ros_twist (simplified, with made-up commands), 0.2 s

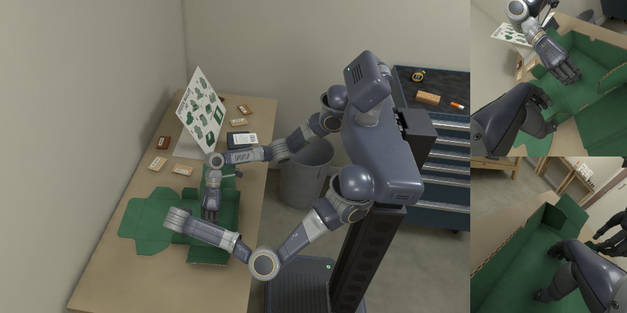R 501 -3 16, 1 1 -100, -4 100 1, 81, tips 15 -2 124, 21 94 126, 5 94 124, -13 96 122, -28 96 106. L 595 130 90, 10 0 -99, -4 100 0, 30, tips 15 -25 124, 21 -69 125, 4 -70 125, -12 -71 122, -28 -73 109. Base. Camera 350 957 1241, 6 -73 -68, -99 -10 2

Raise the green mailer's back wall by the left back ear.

right_twist: {linear: {x: 0.000, y: 0.000, z: 0.000}, angular: {x: 0.00, y: 0.00, z: 0.00}}
right_gripper: {position: 0.079}
right_thumb: {thumb_x: 0.000, thumb_y: 0.000, thumb_z: 0.000}
right_index: {index_x: 0.000, index_y: 0.000, index_z: 0.000}
right_middle: {middle_x: 0.000, middle_y: 0.000, middle_z: 0.000}
right_ring: {ring_x: 0.000, ring_y: 0.000, ring_z: 0.000}
right_little: {little_x: 0.000, little_y: 0.000, little_z: 0.000}
left_twist: {linear: {x: 0.000, y: 0.000, z: -0.024}, angular: {x: 0.00, y: 0.00, z: 0.00}}
left_gripper: {position: 0.031}
left_thumb: {thumb_x: 0.000, thumb_y: 0.000, thumb_z: 0.000}
left_index: {index_x: 0.000, index_y: 0.000, index_z: 0.000}
left_middle: {middle_x: 0.000, middle_y: -0.003, middle_z: 0.005}
left_ring: {ring_x: 0.000, ring_y: 0.000, ring_z: 0.000}
left_little: {little_x: 0.000, little_y: 0.000, little_z: 0.000}
cmd_vel: {linear: {x: 0.000, y: 0.000}, angular: {z: 0.00}}
